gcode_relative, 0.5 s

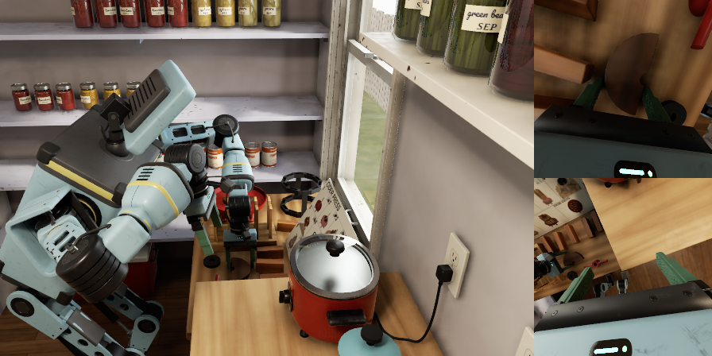R 442 -234 370, 26 0 -97, 0 -100 0, 110. L 460 112 14, 4 -26 -97, -99 -16 0, 70. Base. Camera 638 -1146 1004, -6 89 -46, 100 8 1

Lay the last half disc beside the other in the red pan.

T2 G91 G1 X0.0 Y0.3 Z6.1 A0.0 B0.0 C0.0 S50.7
